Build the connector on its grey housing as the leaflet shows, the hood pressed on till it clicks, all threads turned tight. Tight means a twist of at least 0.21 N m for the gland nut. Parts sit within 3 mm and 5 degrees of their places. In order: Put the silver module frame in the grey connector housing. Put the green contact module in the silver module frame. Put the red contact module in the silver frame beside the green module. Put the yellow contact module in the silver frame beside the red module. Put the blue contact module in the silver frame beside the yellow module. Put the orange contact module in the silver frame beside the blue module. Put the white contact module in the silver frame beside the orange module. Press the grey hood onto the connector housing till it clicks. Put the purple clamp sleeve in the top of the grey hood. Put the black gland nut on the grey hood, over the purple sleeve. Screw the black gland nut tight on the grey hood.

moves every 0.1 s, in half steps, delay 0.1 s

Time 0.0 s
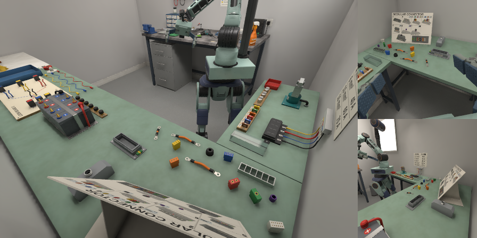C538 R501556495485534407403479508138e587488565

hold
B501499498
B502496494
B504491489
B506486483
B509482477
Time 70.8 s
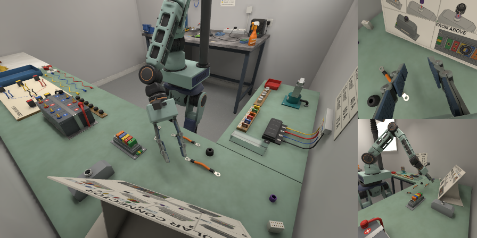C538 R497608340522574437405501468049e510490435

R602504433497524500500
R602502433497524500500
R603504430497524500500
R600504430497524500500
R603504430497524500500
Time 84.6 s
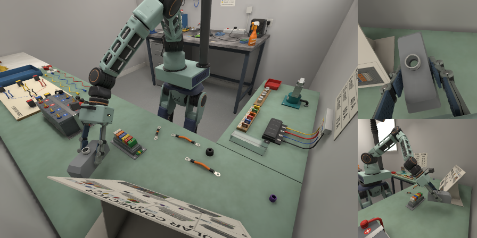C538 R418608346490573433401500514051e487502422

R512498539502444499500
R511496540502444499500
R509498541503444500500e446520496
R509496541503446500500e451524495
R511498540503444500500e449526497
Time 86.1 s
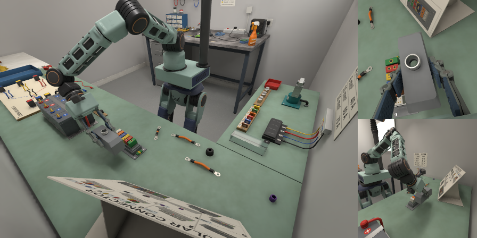C538 R425610368551575459437500422051e461513422

R543496552e533466507
R548500559
R537518544502498499500
R518534524
R505544509
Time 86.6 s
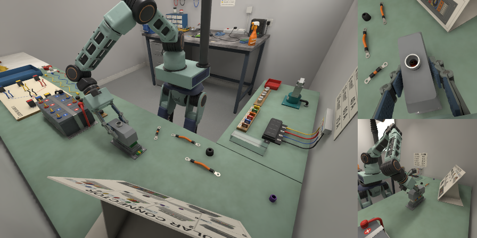C538 R435613380552575459438500422051e466507423

R500540503
R500524500
hold
hold
hold
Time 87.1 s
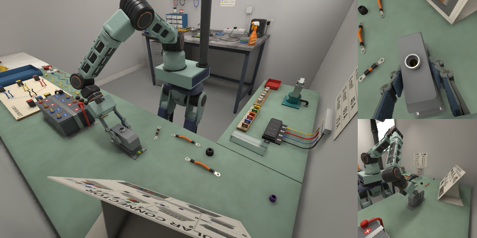C538 R435619381552575459438500422051e465510422

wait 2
R498502501
R498506501498498501500
R498508501
R500510500
R500510500
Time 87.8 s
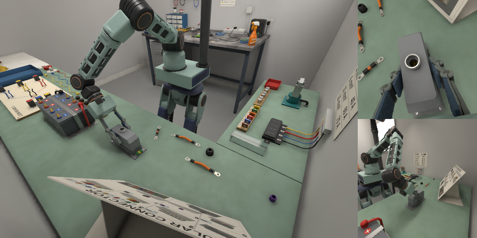C538 R434621381552575460438500421051e464511421

R500512500e502512493
R500512500
R500512500
R500516500
R500520500
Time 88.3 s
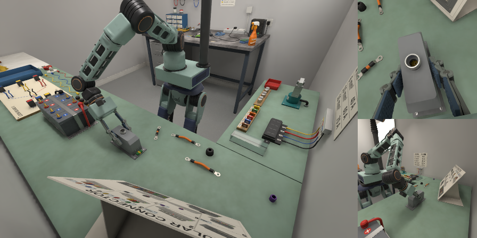C538 R435622381552575460439500421051e464513420

R500526500
R499528498
R499532498
R499538498
R499542498
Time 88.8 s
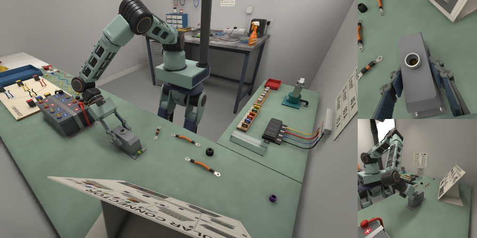C538 R435623381554573458439500421051e462514420

R498502497502500499500
hold
R499496496501500502500
hold
hold
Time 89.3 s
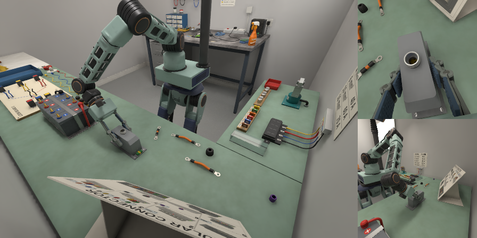C538 R435624381554573458439500421051e462514421

hold
R498494494502500503500
R498492494505502506500
R498490494
R498492494501502504500
hold
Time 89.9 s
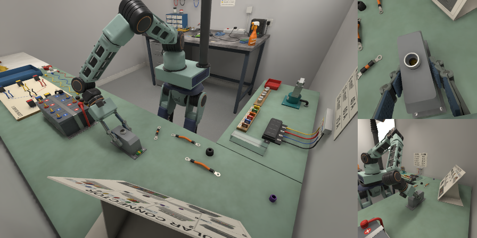C538 R435623381552576460439501421051e463513420

hold
R500498500500500500500
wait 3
R500500500500500500515
hold
hold
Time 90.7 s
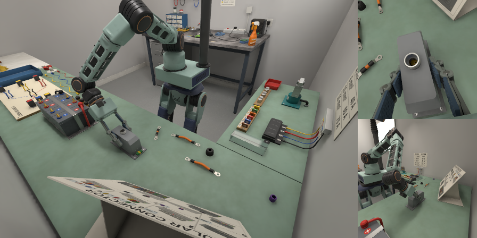C538 R435623381552576460439501421064e463513420

hold
R500490500
R499464496498502501500
R501436494
R506414495501500502500e530448522
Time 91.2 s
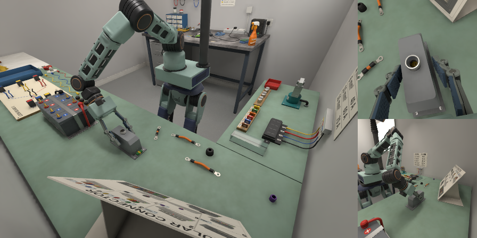C538 R435618380551576459438500422066e465508423

R526410488501500502476e547444524
R563430471e563448522
R591462457503500500500e571460516
R603490450e573472509
R608506446501502502500e569482504
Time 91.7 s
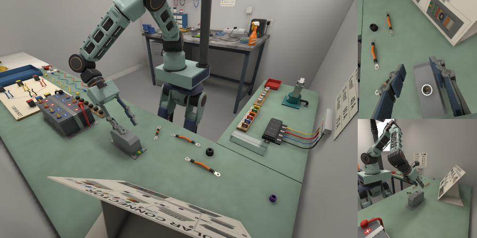C538 R449600373550577460438500422043e482495428

R608510446501502502500e568488506
R607512449502502503500e565494505
R609512448e563496506
R607510449501502502500e559500504
R606510450501502502500e558504506
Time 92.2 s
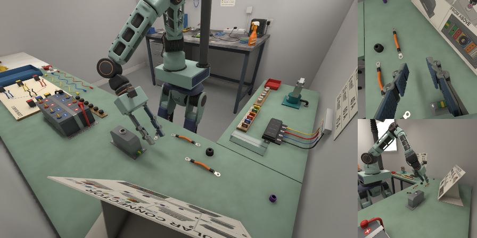C538 R479603358548579460436500423042e500493429

R607512449501500502500e556508504
R607512449501502502500e555512503
R609512448501502502500e554516501
R609512448501502502500e553520499
R605510449501502502500e550522499
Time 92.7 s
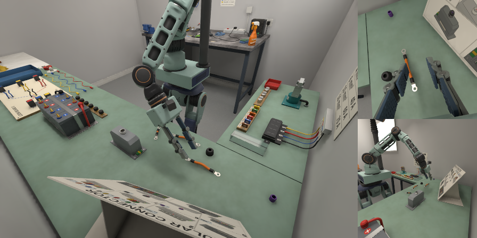C538 R512607343546580462435500424042e516498430

R606510450501502502500e550528499
R607512449500502503500e549532497
R607512449500502503500e546538494
R605510449501502502500e545544493
R605512449501502502500e543552490
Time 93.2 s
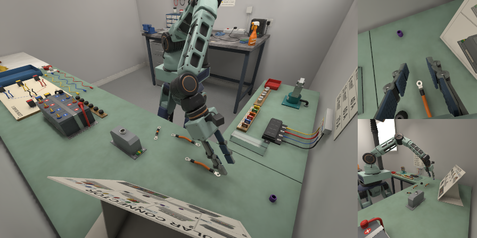C538 R538610330543582462434500425042e529508428

R605512449501502502500e540556489
R600512452501502502500e533560487
R588508457500502503500e527560486
R567508466
R541504478
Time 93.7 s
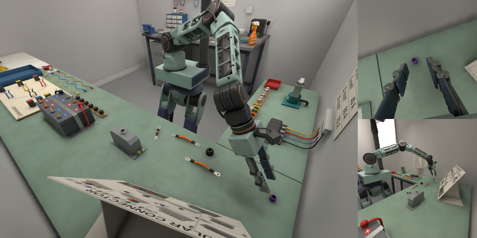C538 R565613317541583463433500426042e537524425

R516500488
R500500497500500500500
hold
hold
R505518496
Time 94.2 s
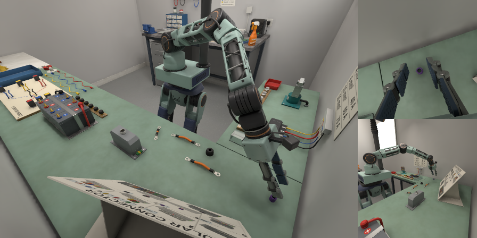C538 R569613315541583463433500426042e537526424

R509536495
R508552497
R506554498
R502552499
R500542500
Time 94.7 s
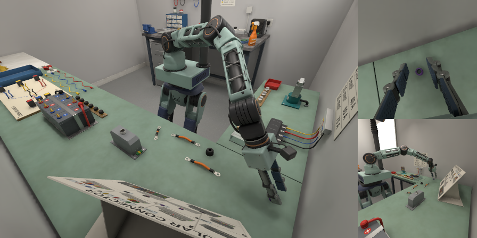C538 R571624314541584463433500426042e537534421

R500522500
R500504500
hold
hold
R500500500500500500467
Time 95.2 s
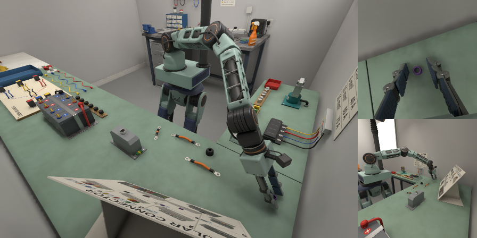C538 R571628314541583463433500426042e537535421

hold
R500500500
hold
hold
hold
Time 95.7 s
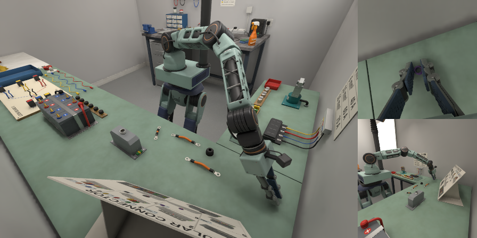C538 R571628314541583463433500426017e537535421

R500496500
R500476500e504488505
R498450501e507472512
R485424509500504500500e508446519
R465416520500508500500e505424529
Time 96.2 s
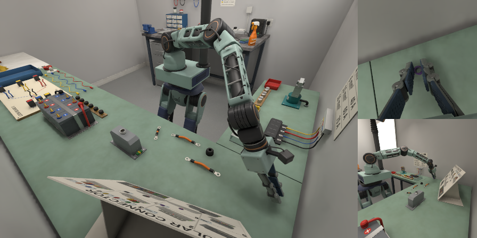C538 R569619315541583462432500426016e538528423

R436430535500512500500e501414537
R409458549501518502500e494414541
R398478554503520500500e487422538
R392486557501520502500e481430535
R390490558501520502500e479438532
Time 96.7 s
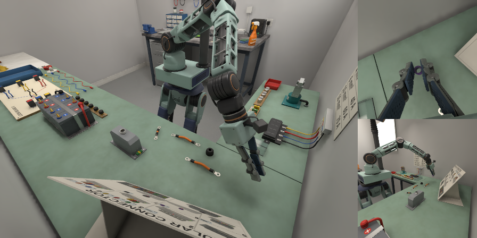C538 R549607326535583456422500437016e535505434

R392490557503520500500e475444530
R395490554503522500500e473450527
R392490557501522502500e470454526
R392490556500520500500e468458525
R389488556500520500500e467462523
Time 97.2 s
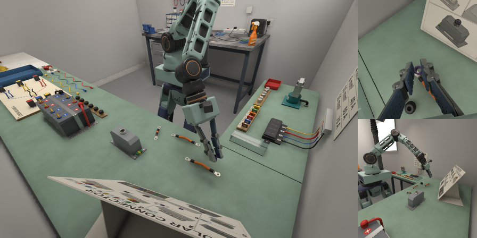C538 R519604342526583450411500454016e527491442

R391488555501522502500e468464520
R392490556501522502500e466468519
R393490555501520502500e465472517
R391490555501520502500e464476515
R392488556500522500500e464478513
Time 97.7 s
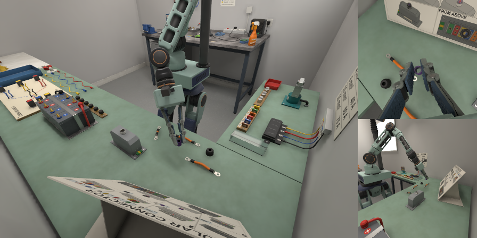C538 R489601358515583446404499472016e517482447

R393488555500522500500e466480511
R392488557501520502500e463484508
R390490558503520500500e464486505
R390490558501522502500e462488504
R392490556500522500500e463492501
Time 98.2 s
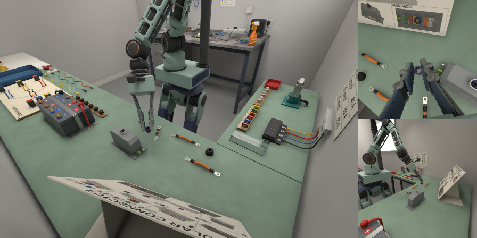C538 R459597374504583444400500492016e507478449

R398494554500520500500e465498494
R404502549501518502500e466504486
R436520532501514502500e476514473
R471534515e487522467
R491526505
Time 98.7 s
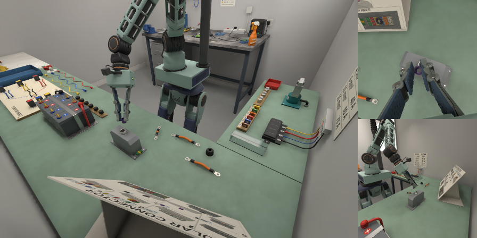C538 R437599387496583444400500508016e499480444

hold
hold
hold
hold
hold
R499502488
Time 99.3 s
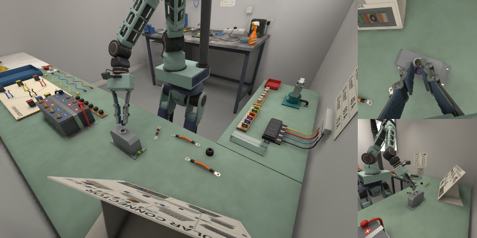C538 R436601387495583445400499508016e499481443

R497506477
R496508472
R497506477499500498500
R499502486
hold
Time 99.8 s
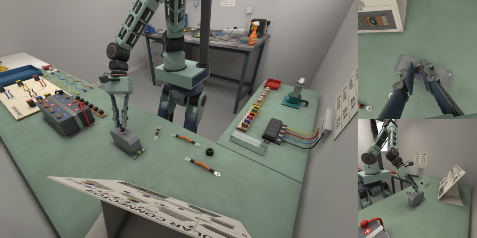C538 R435603381496583444400500508016e498484439

R500500500
hold
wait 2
R498502501
R498506501
R500510500
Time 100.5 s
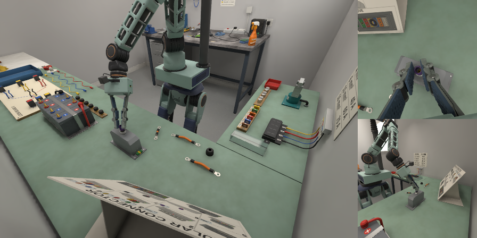C538 R435603381496583444400500508016e498484439

R500512500
R500512500
R500510500
R500512500
R500512500
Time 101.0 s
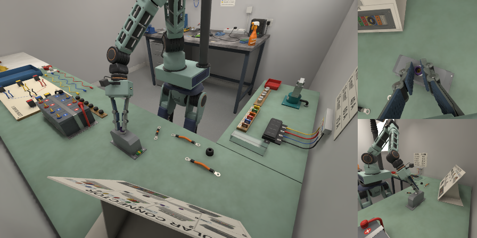C538 R435606381496583444400500508016e498486437

R498510501
R498512501
R500512500503500500500
R500502500
hold
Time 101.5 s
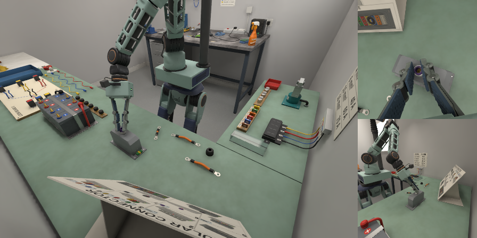C538 R435606381496583444400500508016e498486437

R500502500500500500500
hold
hold
hold
hold
R500502500500500500513
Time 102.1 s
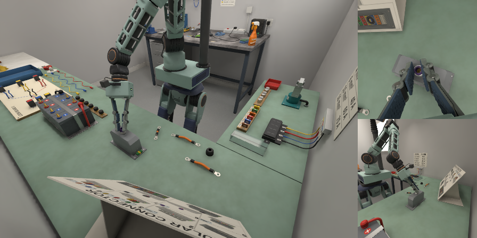C538 R435606381496583444400500508016e498486437

hold
hold
hold
R500494500
R500474500
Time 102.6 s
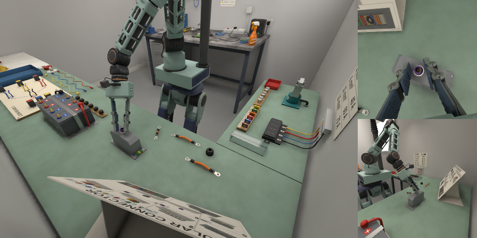C538 R435606381496583444400500508029e498486437

R506454501503498500528
R536448495508486501500
R574458488514474502500e537472544
R602486481518464504500e548490523
R614514480522458506500e550508502
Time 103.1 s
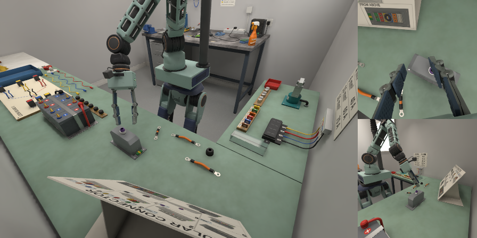C538 R449596379503588452401498490057e505479447

R618528479522456506500e551518491
R618530482519458505500e553524487
R619530483521456507500
R618530482519456508500
R619532481519456511500
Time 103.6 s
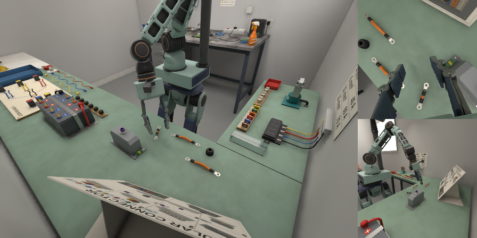C538 R482604373512596474413498450057e520485444

R618530482519456511500e567544488
R616530480517458512500
R616530480515458513500
R610528482514458515500
R603526483513460513500
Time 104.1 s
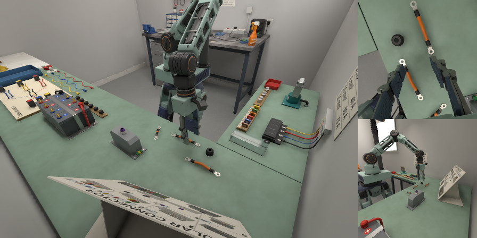C538 R513612368506600494441499419057e538498442

R585522485510468510500
R555514490506480508500
R528506496502490503500
Re507506499
hold
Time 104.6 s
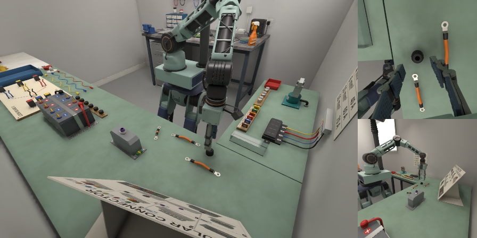C538 R527615365500600501456500410057e544506441

R500500500
hold
hold
R500518500
R502538499
R503550498
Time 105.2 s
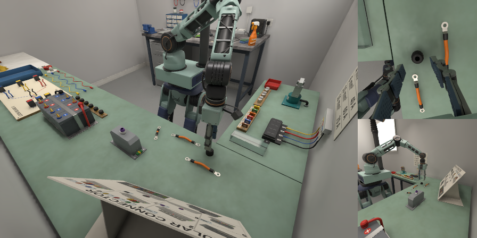C538 R527618365500600500456500410057e545507440

R502552496
R502548499499500498500
R502540499
R501522502
hold
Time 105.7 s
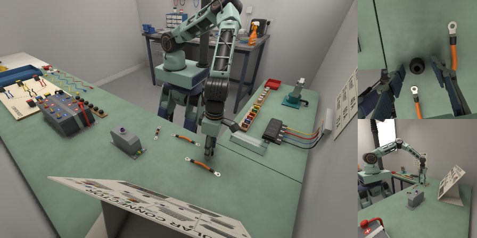C538 R528631365500600500456501410057e545513436

hold
hold
hold
R500500500500500500467
hold
hold
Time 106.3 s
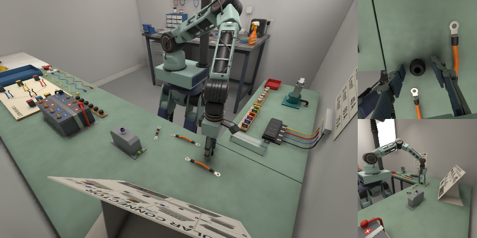C538 R528631365501600500456500410052e545513436

hold
hold
hold
hold
hold
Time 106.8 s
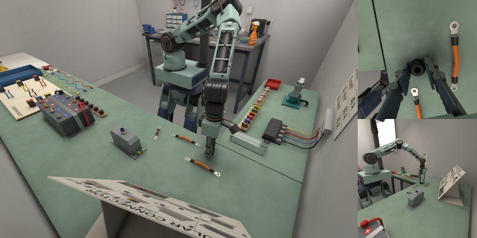C538 R528631365500600500456500410032e545513436

R500488500
R500464500
R493438501500502500500e498472520
R477416503e491460525
R451418508501506502500
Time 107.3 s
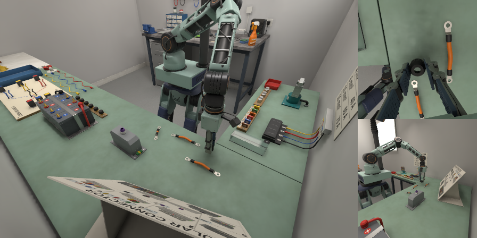C538 R526618365501600500455500411032e544506440

R417436514501514502500
R395460516502516499500
R387474517500516500500
R385480519501518502500
R384480520501518502500e461488485
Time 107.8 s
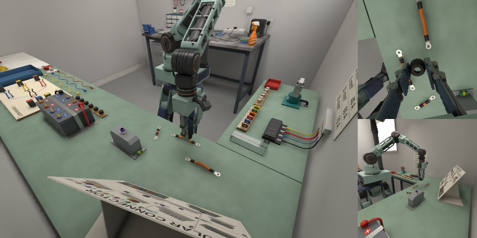C538 R498607370501600500442500418032e533497440

R385480519500518500500e461490482
R388480519500518500500
R385480519501518502500
R385480519501518502500
R384480517500518503500
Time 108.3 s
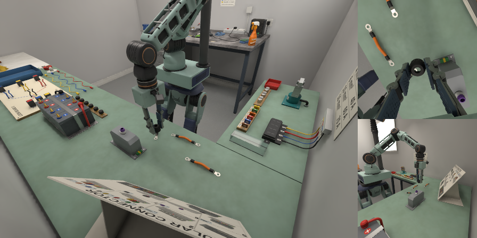C538 R467601375501600500429501430032e519494434

R385480519498516501500e446504476
R388484519500516500500
R394490517501516502500
R416504512501514502500
R455524507498508501500
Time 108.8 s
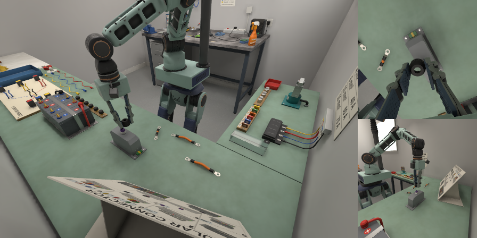C538 R438598380501600500419501441032e504496427

R482528504
R496516501
hold
hold
hold
R500502500
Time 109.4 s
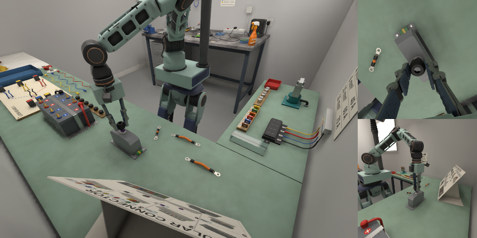C538 R435602380500600500419500442032e502498426

R500506497
R499508496503500500500
R500510497
R502512499500500500500
R500510500
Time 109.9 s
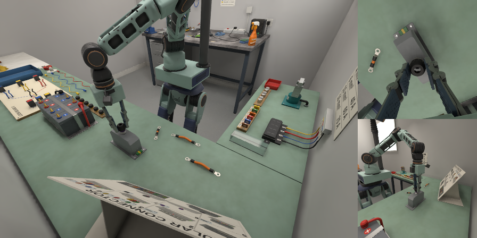C538 R436605380500600500419500442032e502499425

R500510500
R500512500
R500512500
R500512500
R500512500
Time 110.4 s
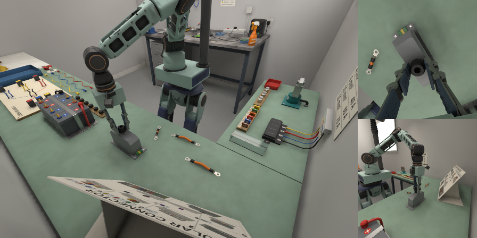C538 R435607380500600500419500442032e502501424

R500512500
R500500500
hold
hold
hold
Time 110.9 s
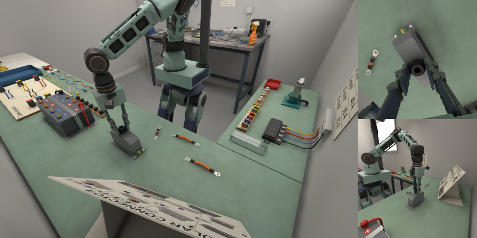C538 R435607380500600500419500442032e501500424

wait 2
R500500500500516500500
R500500500500534500500
R500500500501550502500
R500500500501560502500
R502500499500564500500
